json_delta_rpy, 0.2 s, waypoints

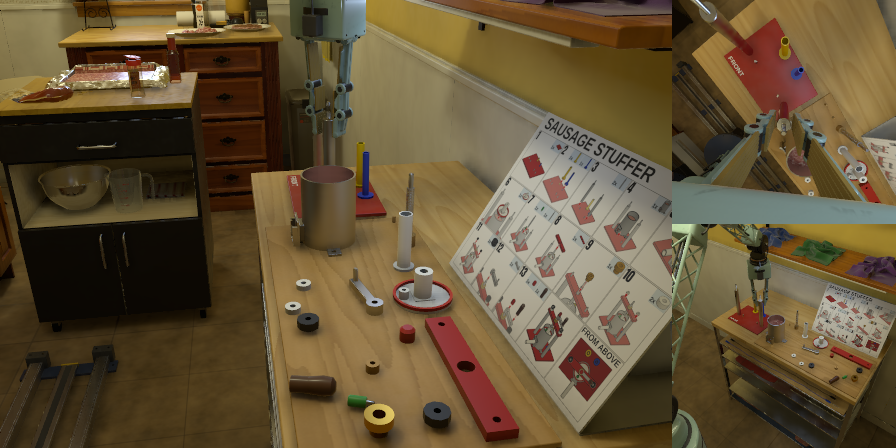R 830 221 1067, 0 0 -100, 75 -67 0, 33. Base. Camera 656 -946 1378, 14 90 -41, 99 -16 -1

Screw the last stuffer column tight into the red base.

{"arm": {"position": {"x": -0.1, "y": 0.5, "z": 0.1}, "rotation": {"roll": 0.0, "pitch": 0.0, "yaw": 39.0}}, "base": {"forward": 0.1, "left": 0.0, "turn_left": -0.1}}
